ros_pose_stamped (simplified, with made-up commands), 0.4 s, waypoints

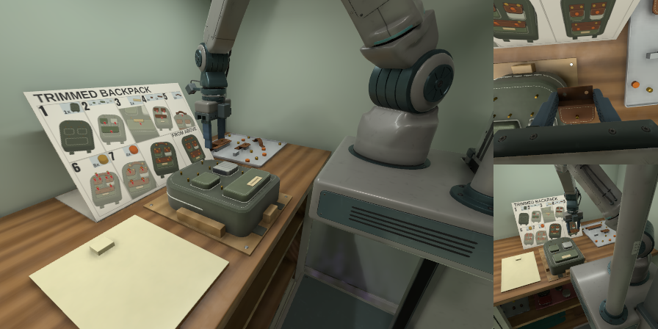R 500 86 117, 0 -1 -100, 4 -100 1, 53. Base. Camera 94 587 324, 46 -79 -40, -86 -51 3
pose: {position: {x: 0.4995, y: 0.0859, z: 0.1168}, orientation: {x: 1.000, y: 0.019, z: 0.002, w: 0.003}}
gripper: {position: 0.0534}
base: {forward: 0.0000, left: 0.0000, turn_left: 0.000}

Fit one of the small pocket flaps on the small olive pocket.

pose: {position: {x: 0.4610, y: 0.1833, z: 0.1153}, orientation: {x: 1.000, y: 0.014, z: 0.001, w: -0.001}}
gripper: {position: 0.0422}
